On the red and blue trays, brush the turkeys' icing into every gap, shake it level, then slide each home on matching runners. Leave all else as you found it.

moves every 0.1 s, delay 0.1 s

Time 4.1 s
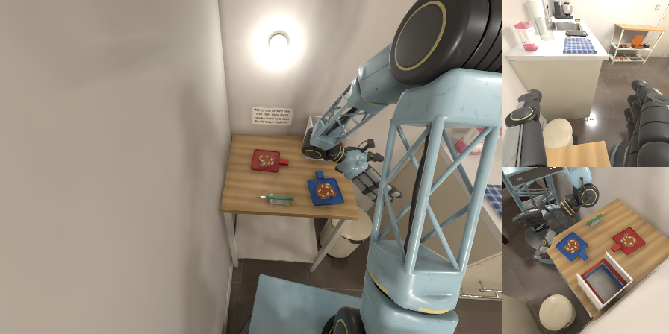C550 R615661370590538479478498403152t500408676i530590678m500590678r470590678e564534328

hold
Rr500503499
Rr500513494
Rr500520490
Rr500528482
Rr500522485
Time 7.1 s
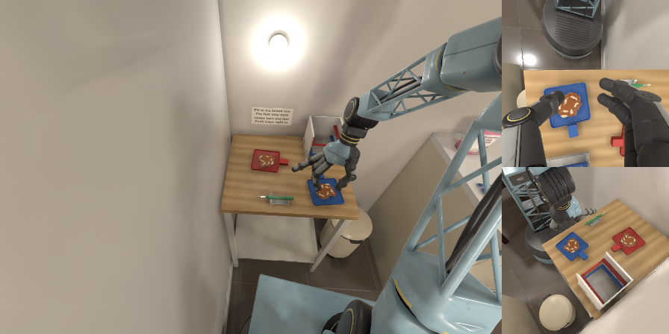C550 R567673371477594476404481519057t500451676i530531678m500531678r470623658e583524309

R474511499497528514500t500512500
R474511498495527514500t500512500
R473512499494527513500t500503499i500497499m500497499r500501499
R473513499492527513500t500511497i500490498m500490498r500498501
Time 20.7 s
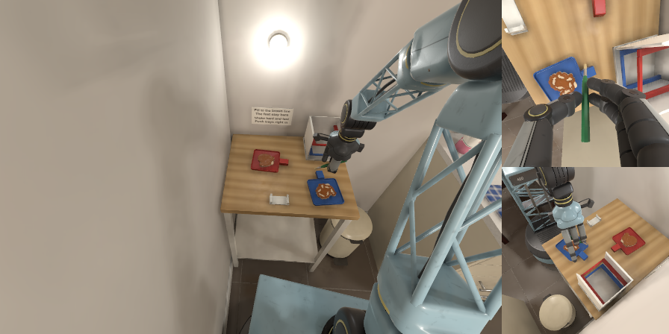C550 R581672392504598518539482590009t500483675i530511677m500515678r470601673e562518304

R541520475498509501500
R537519477498508500500
R527515483498506500500
R518509489499503499500
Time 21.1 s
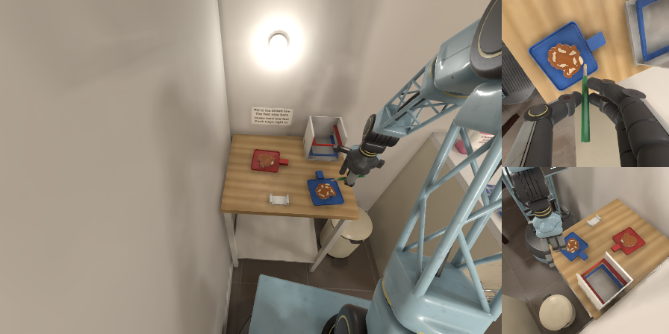C550 R597680382504599514550485585009t500483675i530511677m500515678r470601673e570519305

R509504494
hold
hold
hold
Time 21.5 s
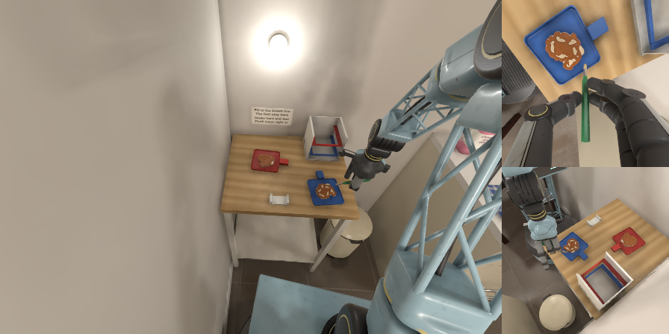C550 R600681380505599514551486585009t500483675i530511677m500515678r470601673e572520306

hold
R482498496501500503500
R466498492502500505500
R466502491503500505500
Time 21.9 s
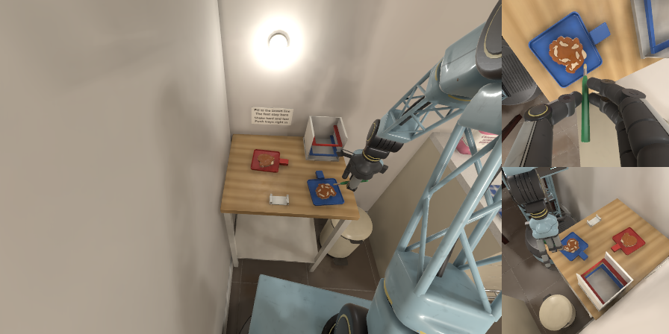C551 R595681379503599514552486585009t500483675i530511677m500515678r470601673e571520305

R476509494
R489513497501500502500
R496511500
R501506505
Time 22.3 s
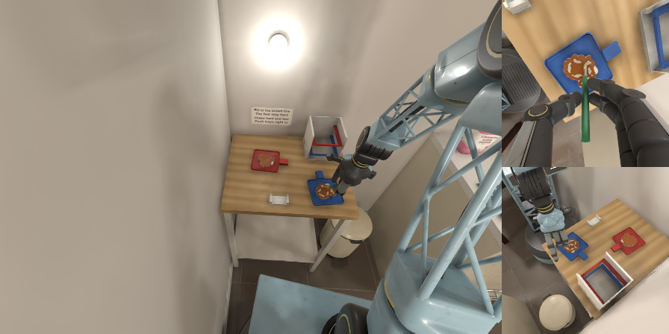C551 R587685377499599517552486584009t500483675i530511677m500515678r470601673e571519304

R503502510
R505500508
R508500503
R512500495
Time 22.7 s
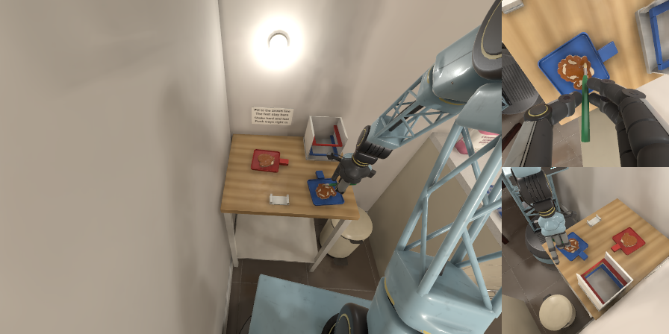C551 R589686380499599517552486584009t500483675i530511677m500515678r470601673e572520307

R514500491
R518499492
R519500495
R513500492
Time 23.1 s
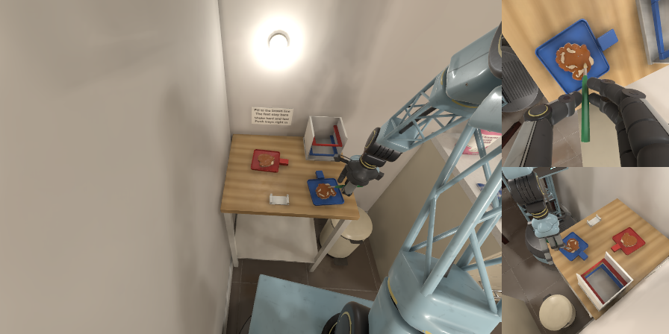C550 R595685377499598517552486584009t500483675i530511677m500515678r470601673e576520305

R505500486
R503499483
R505500485
R503500489
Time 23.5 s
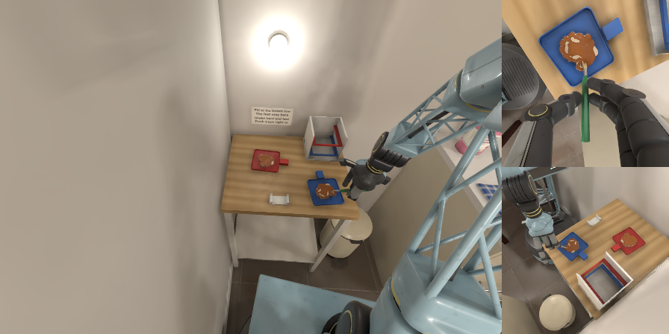C550 R598686372499598517552486584009t500483675i530511677m500515678r470601673e578519302

R499500495
R495500503
R493500508
R491500508
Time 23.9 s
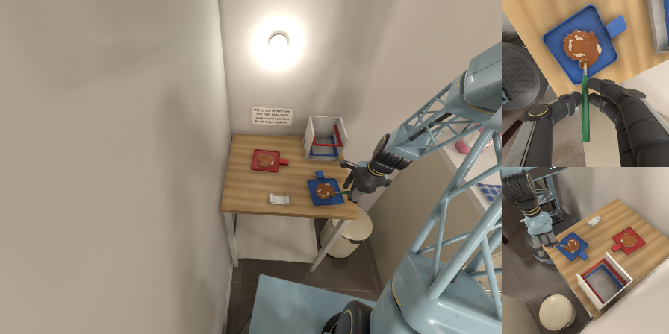C550 R597686371499598517552486584009t500483675i530511677m500515678r470601673e578519301

R488500504
R488500491
R486500481
R483499481
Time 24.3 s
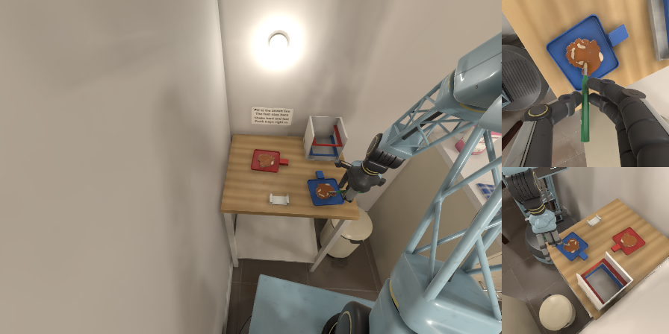C551 R592686369499599517552486584009t500483675i530511677m500515678r470601673e575519302

R481499490
R486500497
hold
hold
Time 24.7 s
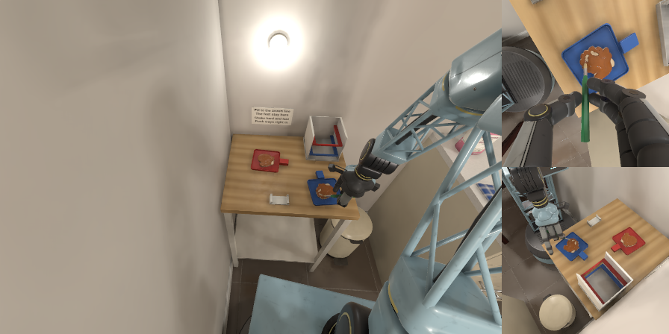C550 R586686366499598517552486584009t500483675i530511677m500515678r470601673e572517299

hold
R500500503
R499500506
R494500505
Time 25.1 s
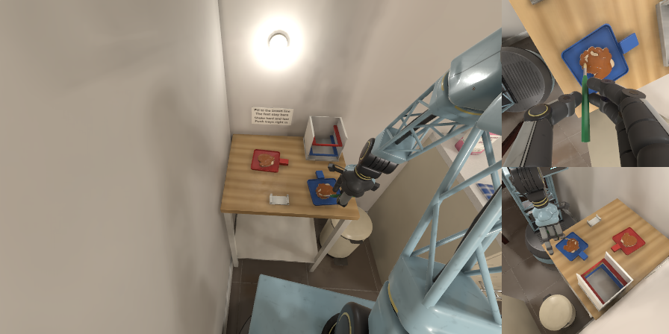C550 R586686367499599517552486584009t500483675i530511677m500515678r470601673e572517299

R490500503
R493500508
R499500515
R499500515
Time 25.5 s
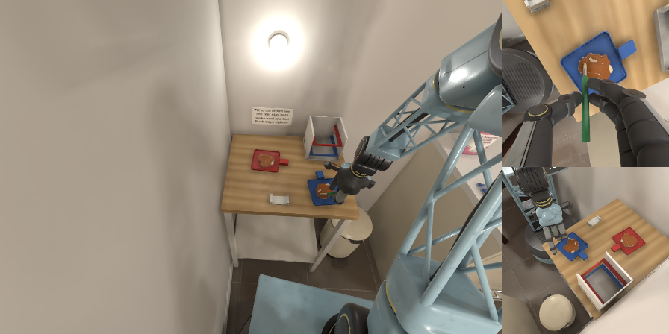C550 R584686370499599517552486584009t500483675i530511677m500515678r470601673e570517301

R497500509
R503499505
R510500505
R506500507
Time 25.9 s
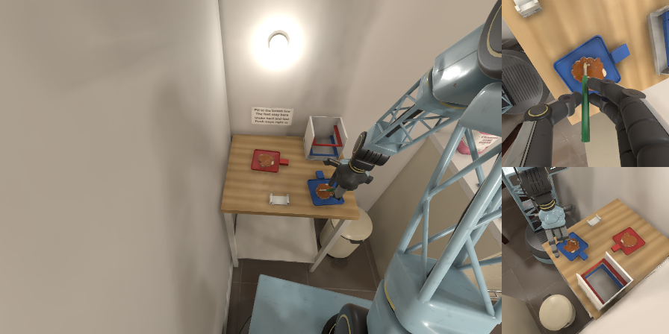C550 R584686373499599517552486584009t500483675i530511677m500515678r470601673e570518303

R498500508
R502500508
R514500506
R523500502
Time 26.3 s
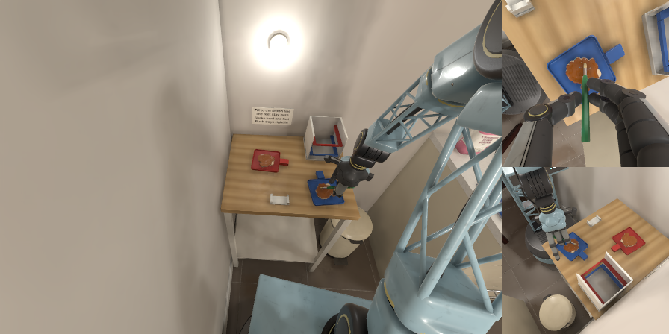C551 R586686376499599517552486584009t500483675i530511677m500515678r470601673e571519305

R522499498
R515499493
R506500490
R497500487
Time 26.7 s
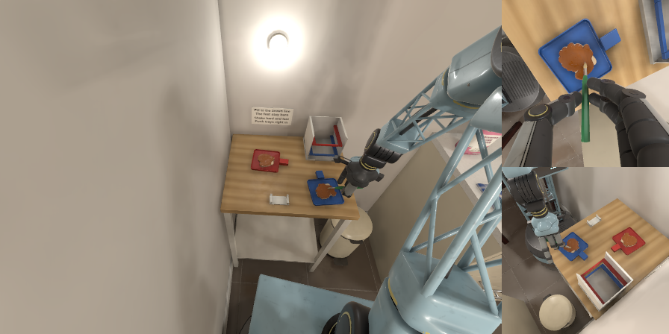C550 R593686375499599517552486584009t500483675i530511677m500515678r470601673e575520304

R490500486
R487500488
R486500491
R487500498
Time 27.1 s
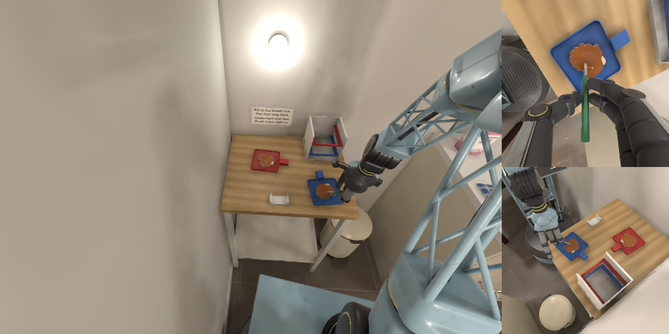C550 R590686370499598517552486584009t500483675i530511677m500515678r470601673e574518302

R490498504
R497491507
R505485509
R517486518
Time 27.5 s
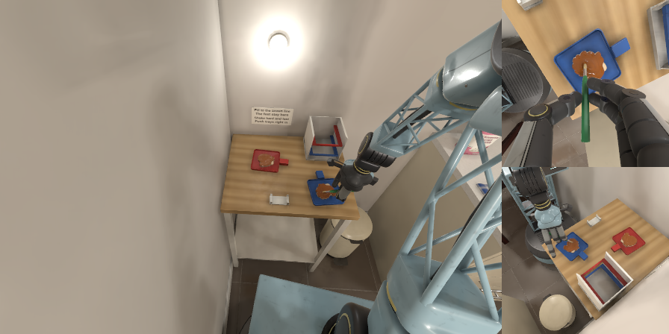C551 R587683371499599517552486584009t500483675i530511677m500515678r470601673e571517301

R525494527
R525500528
R519500521
R510499510
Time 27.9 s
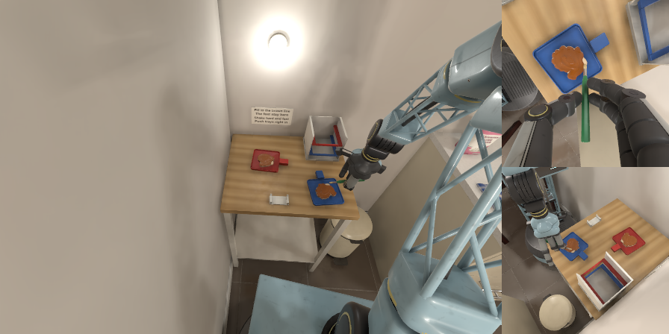C551 R595681381499599517552487584009t500483675i530511677m500515678r470601673e574519303

hold
R500500500
hold
hold
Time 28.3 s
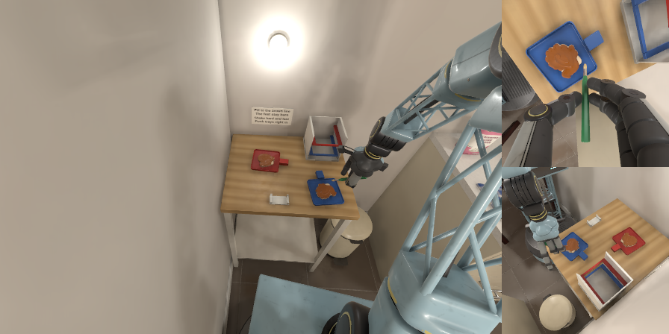C550 R597681383499599517552486584009t500483675i530511677m500515678r470601673e576520305

R490491495499497501500
R479481490498495503500
R470472484498494505500
R465470482498493507500
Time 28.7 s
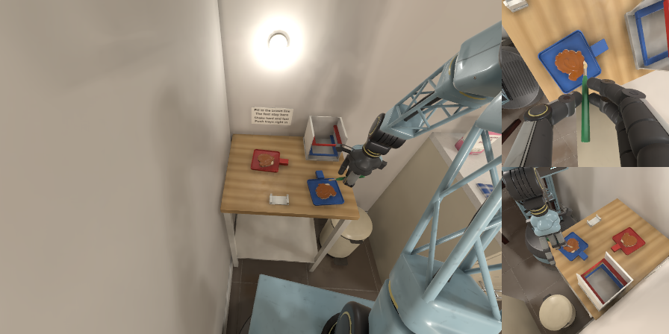C550 R592676380496599515548489587009t500483675i530511677m500515678r470601673e574518302

R462470480500492510500
R459473479502491513500
R457480479504491517500
R454489482506490519500
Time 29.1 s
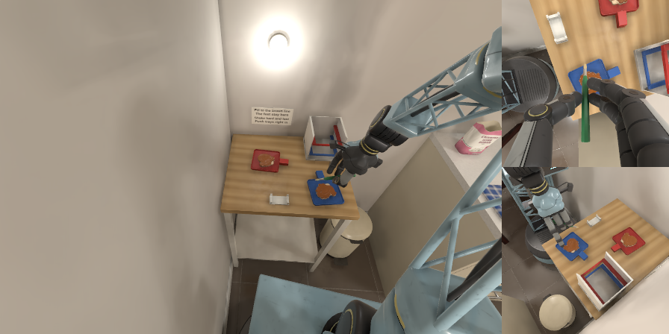C550 R575664372480597516539493592009t500483675i530511677m500515678r470601673e571512288

R454500487508490521500
R455510490510490521500
R458519495510491521500
R459526499509491520500e544523535
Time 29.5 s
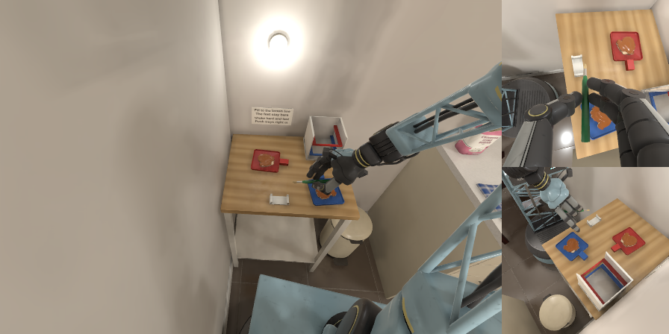C550 R555665367452585522528491596009t500483675i530511677m500515678r470601673e577512284

R460531504508491518500e538530549
R461535507507491515500e527534557
R464536508506492513500e523538558
R467536508504493511500e525541554
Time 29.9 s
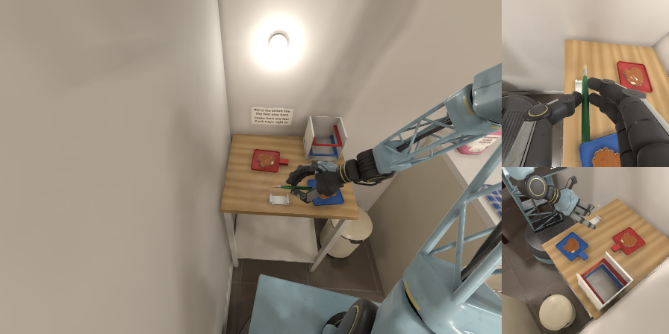C550 R538677369432570522517486597009t500483675i530511677m500515678r470601673e591523301

R473531508502494508500
R480522506501495505500
R488512504
R495505501
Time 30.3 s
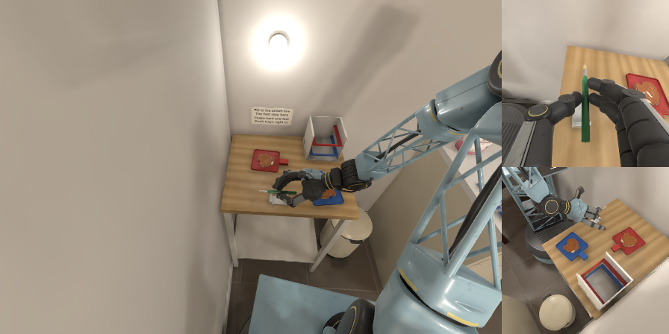C551 R528688372423562518511485598009t500483675i530511677m500515678r470601673e599537319

hold
hold
hold
hold
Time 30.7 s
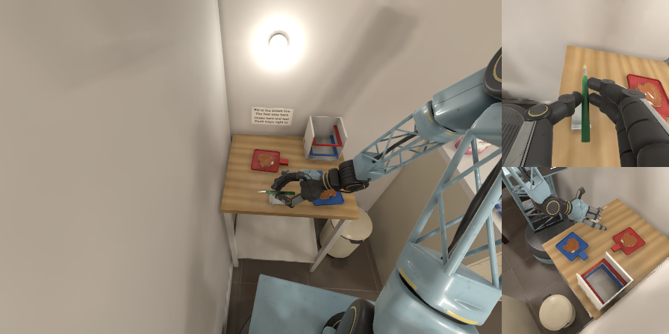C550 R527689372423562518511485598009t500483675i530511677m500515678r470601673e600539321

R500513500
R500524500
R501526500
R501518500
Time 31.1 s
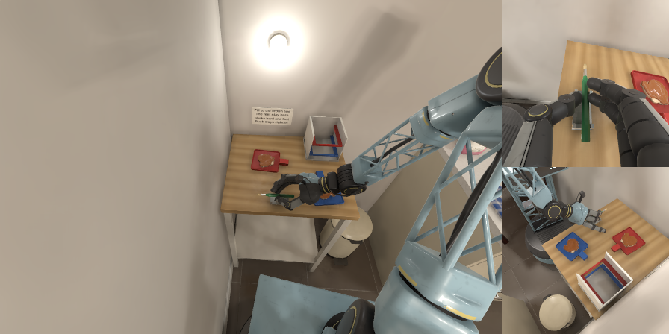C551 R527695372423561518511485598009t500483675i530511677m500515678r470601673e602543324

R500510499
hold
hold
hold
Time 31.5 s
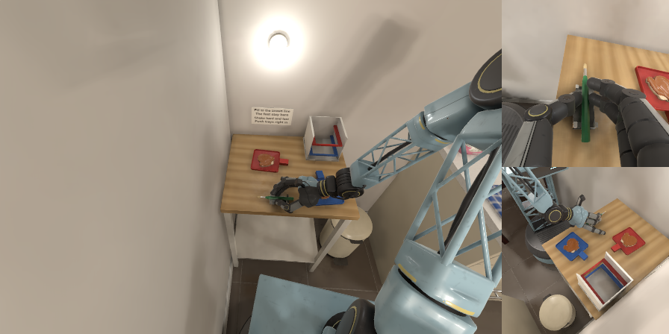C551 R527699372423561518511485598009t500483675i530511677m500515678r470601673e605548328

Rt500502500m500496499
R500499500t500501500m500499500
R500498500t500499500m500501500
R500497500i500501500
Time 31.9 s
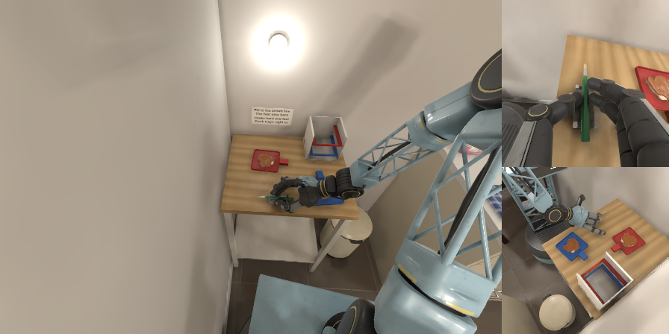C550 R527699372423562518511485598010t500482676i530511677m500515678r470601673e605548328

R500493500t500499500i500502500m500501500
R500488500t500499500m500501500
R500480500t500497500i500504500m500503500
R501474501501499499500t500493500i500509501m500507500r500508496
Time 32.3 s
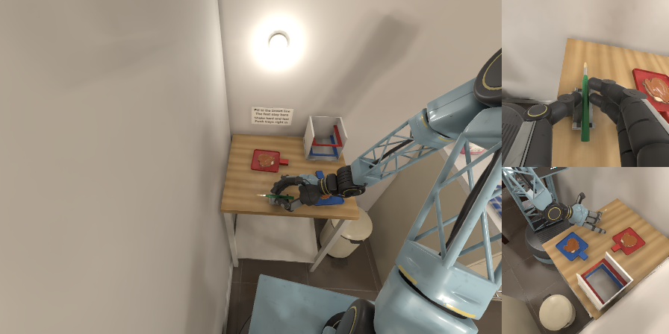C550 R527695372423562518511485598012t500481676i530512677m500517678r470601673e604545326

R507472504502494495500t500489500i500513501m500510500r500514491
R515473509504487491500t500487500i500515501m500512500r500516490
R526476516505482487500t500487500i500515501m500512500r500515489
R534480521505479484500t500487500i500514500m500512500r500511492
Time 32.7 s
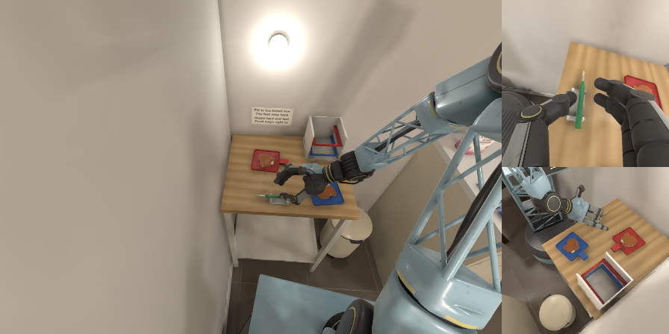C550 R532684374427568512498480598034t500470676i530526678m500527678r470615665e595534318

R539485525505478482500t500488500i500512500m500511500r500507494
R539490526505478482500t500492500
R538495525504479482500r500501499
R537499525504479481500r500504496
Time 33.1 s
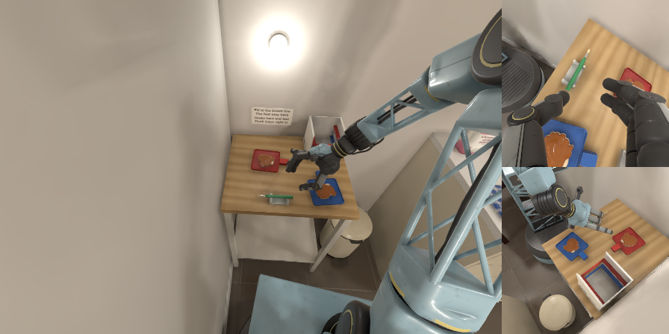C550 R548678383444583498464478591057t500458676i530539678m500539678r470621660e584528316

R534502525504478481500
R531505524505478482500r500504496
R527508523506477483500r500504496
R525511522507477483500r500503497
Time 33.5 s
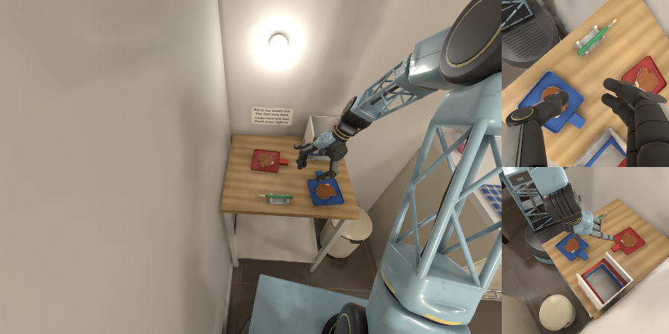C551 R563680393468594490434485574059t500458676i530540678m500540678r470622660e577530320

R521514521508476485500r500503497e482507514
R519518520509476487500
R517520519511476489500
R514521518512478491500
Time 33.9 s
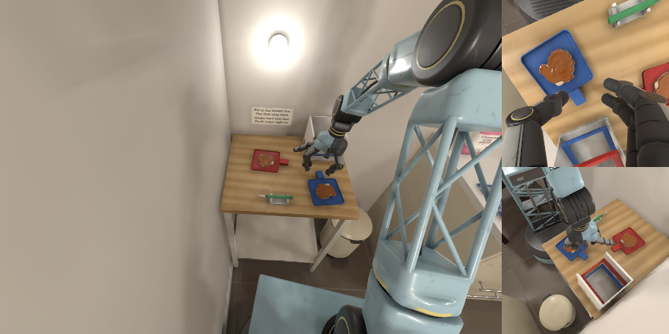C550 R572686401490599494411494546059t500458676i530540678m500540678r470621660e571533326

R509518514510482493500r500503497
R505514509507488496500
R502507504504494498500
R501502501502498499500r500503497
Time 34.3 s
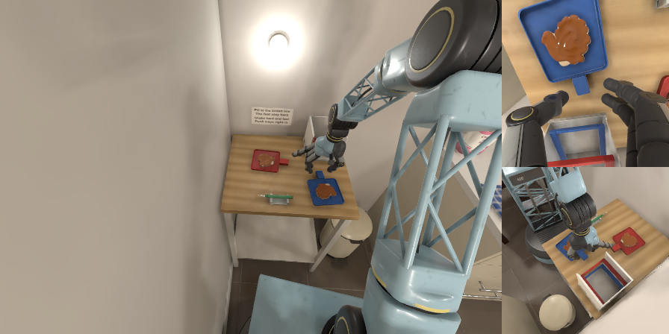C551 R576692407497600504403497524059t500458676i530540678m500540678r470620661e571535329

hold
Rr500503497
Rr500503497
Rr500506495
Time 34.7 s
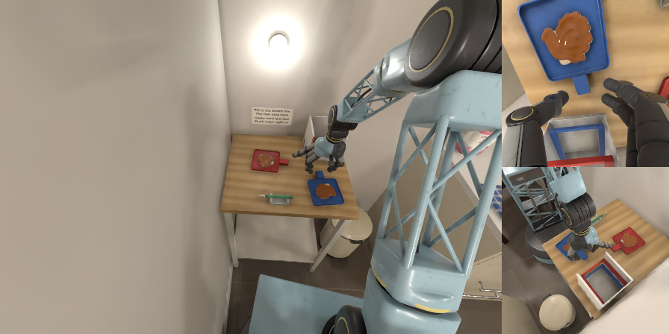C550 R576692407498600505403497523059t500458676i530540678m500540678r470618663e571535329

hold
hold
R502510500t500503500i500497500m500497500
R503520500t500507500i500493500m500493500
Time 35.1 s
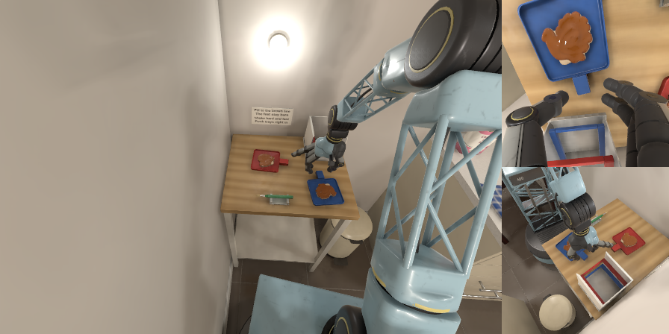C550 R576692407498600505403497523059t500458676i530540678m500540678r470624658e571535329

R503522500t500510500i500490500m500490500
R501515500t500512500i500489500m500488500
R500507499t500512500i500488500m500488500
Rt500512500i500488500m500488500
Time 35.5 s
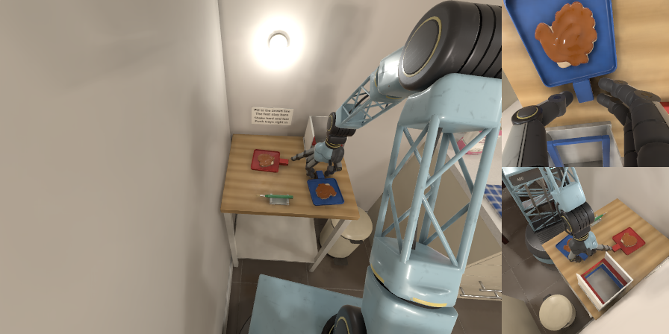C550 R577700407498600505403497523039t500467676i530530678m500529678r470624657e572539333

Rt500512500i500489500m500489500
Rt500502499i500500499m500499499
Rt500511495i500496497m500491496r500497502
Rt500520490i500489494m500483492r500494505
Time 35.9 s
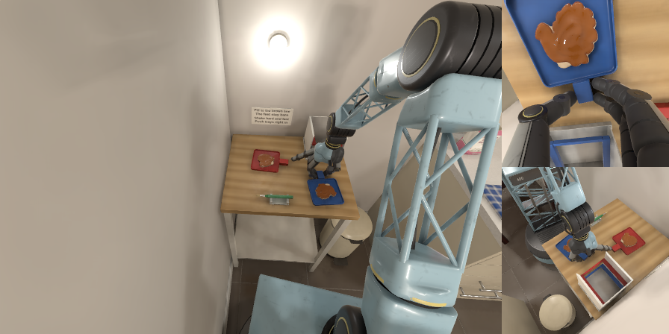C550 R577700407498600505403497523029t500473676i530521677m500525679r470624657e572539333

Rt500524489i500485494m500479492r500492507
Rm500479492r500492506
Rt500524490i500488496m500476491r500492506
Rr500492506
